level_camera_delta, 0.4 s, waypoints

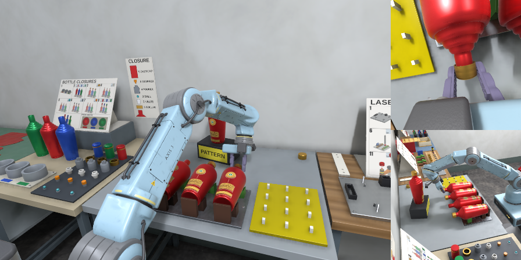R 142 446 778, -16 90 -42, -93 1 36, 33. Base. Camera 500, -3 34 94, 100 8 0

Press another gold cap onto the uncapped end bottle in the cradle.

R501501503497499501467 B500501500
